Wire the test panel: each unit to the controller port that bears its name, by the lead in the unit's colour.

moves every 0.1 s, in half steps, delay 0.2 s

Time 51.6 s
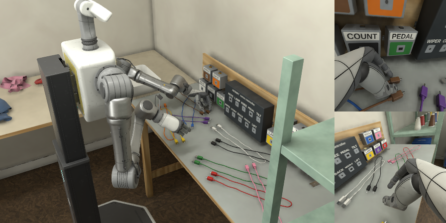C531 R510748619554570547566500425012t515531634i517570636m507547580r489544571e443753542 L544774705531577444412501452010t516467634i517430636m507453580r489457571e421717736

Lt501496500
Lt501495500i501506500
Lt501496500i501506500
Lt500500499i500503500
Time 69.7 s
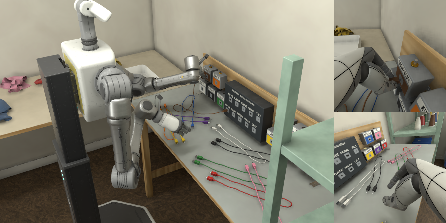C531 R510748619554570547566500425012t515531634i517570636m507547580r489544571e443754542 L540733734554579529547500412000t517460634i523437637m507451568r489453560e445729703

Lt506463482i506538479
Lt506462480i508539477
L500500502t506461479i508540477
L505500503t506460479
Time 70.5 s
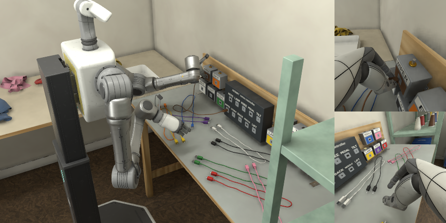C531 R510748619554570547566500425012t515531634i517570636m507547580r489544571e443754542 L541733734554579528546500411000t517460634i517437636m507451568r489453560e446728703

L506502501t506461480
L507500503t506462480
L509500506t506462480
L509502506t506462480
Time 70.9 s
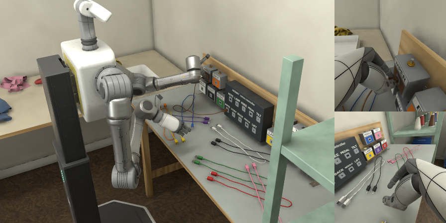C531 R510748619554570547566500425012t515531634i517570636m507547580r489544571e443754542 L542734734554579528546500411000t517459634i517436636m507451568r489453560e447728703

Lt506462480
L500500502t506462480
L494498501t506462480
L492498501t506462480
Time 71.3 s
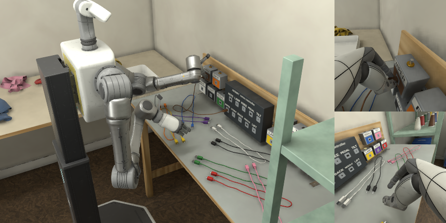C531 R510748619554570547566500425012t515531634i517570636m507547580r489544571e443754542 L542733734554579528546500411000t517459634i517436636m507451568r489453560e447728703

Lt506462480i508541476
Lt506461480
Lt506461480
R500498502500498500500 Lt504472488i505530486
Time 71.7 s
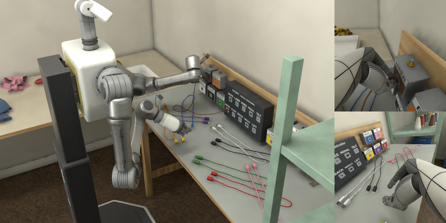C531 R510748619553570547566500425012t515531634i517570636m507547580r489544571e443754542 L542733734554579528546500411000t517460634i517437636m507451568r489453560e446728703

R518498509500490500500 L498498500t501491497i501509497
R536496518500482500500 Lt500500499i500499500
R549498524500474500500e561494479 Lt500500499
R554500527500466500500e571488467 L500498502i500499500
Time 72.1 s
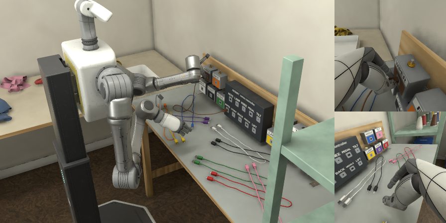C531 R513748621551571549570500428012t515531634i517570636m507547580r489544571e447753541 L542733734554579528546500411001t517461634i517436636m507451568r489453560e446728703

R556498527500464500500e573482463 L498498500t500499500i500499500
R553498525502464500500e572478461 L491494497t500501500i500497500
R551502524502464500500e572474457 L474480490502502498500t499506500i499494499m500500502r500502504
R549504522500462500500e572470457 L453468486503506493500t499508499m500502507r500503507e464518516
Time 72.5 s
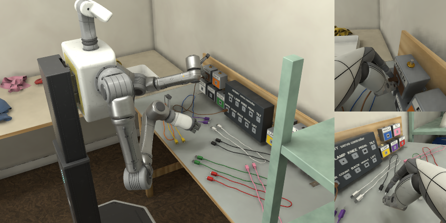C531 R524748627538571560585500447012t515531634i517570636m507547580r489544571e462750534 L542733734554579528546500411004t516463634i517434636m507451568r489453560e446728703

R547504522500462500500e572464459 L424468485507512484500t499506500m500501505r500503507e427534525
R547504522500464498500e570460461 L403474489510516478500t500502500m500501507r500501506e393546529
R545504523500464498500e569458465 L391486495508516478500i500501500m499500506r500501504e375546528
R545506523500464500500e569454467 L391494501507516481500t500499500e368538525
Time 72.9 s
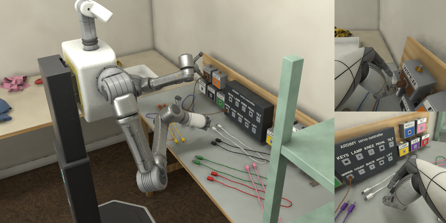C531 R534750633520571568596500472012t515531634i517570636m507547580r489544571e477743526 L530727732562573528541500409014t515471634i517428635m507453573r489456567e431735708

R544510521500464502500e570450471 L389500505507514483500r500500502e363530520
R542512519500464500500e569448476 L390504507505510485500m500500502e361520516
R542512519502462500500 L390506507504508487500e360512513
R540514519502462500500 L390508509504508487500e357502507
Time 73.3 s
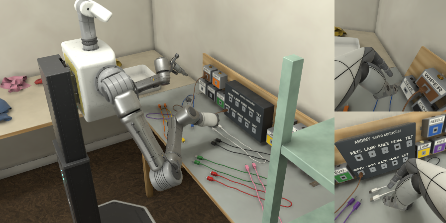C531 R543752638502571571600500498012t515531634i517570636m507547580r489544571e491733520 L507726732574563524530500405013t515470634i517429636m506453579r489457571e402742712

R540516517500464500500 L392510511502508489500e354490501
R536520518500464500500 L393510513503506491500e353478497
R533522516500464500500 L393510513503504493500e354468491
R531526513500468500500 L393512513501504494500e351456486
